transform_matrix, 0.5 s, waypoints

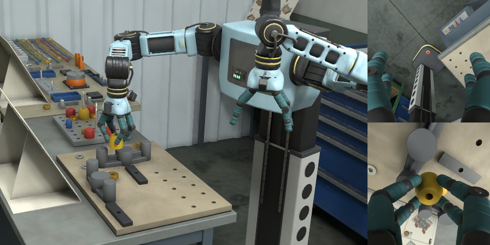R 476 -211 129, 1 0 -100, -26 97 0, 20, tips 19 -17 130, 19 19 131, -19 19 130, -19 -18 131. L 433 317 334, 0 0 -100, 57 -82 0, 112, tips 19 66 131, 19 -66 131, -19 -66 131, -19 66 131. Base. Camera 1522 1199 831, -64 -68 -35, -74 67 5
right matrix: -0.965 -0.262 0.013 0.476 -0.262 0.965 0.003 -0.211 -0.013 -0.001 -1.000 0.129; gripper: 0.020; thumb: 0.019 -0.017 0.130; index: 0.019 0.019 0.131; middle: -0.019 0.019 0.130; ring: -0.019 -0.018 0.131
left matrix: 0.824 0.567 -0.001 0.433 0.567 -0.824 -0.002 0.317 -0.002 0.001 -1.000 0.334; gripper: 0.112; thumb: 0.019 0.066 0.131; index: 0.019 -0.066 0.131; middle: -0.019 -0.066 0.131; ring: -0.019 0.066 0.131
base: 0.000 0.000 0.000

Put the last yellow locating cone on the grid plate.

right matrix: -0.903 -0.430 -0.002 0.388 -0.430 0.903 0.002 -0.410 0.001 0.002 -1.000 0.164; gripper: 0.005; thumb: 0.019 -0.004 0.125; index: 0.019 -0.003 0.122; middle: -0.019 -0.003 0.121; ring: -0.019 0.003 0.121
left matrix: 0.824 0.567 0.000 0.433 0.567 -0.824 -0.001 0.317 -0.001 0.001 -1.000 0.334
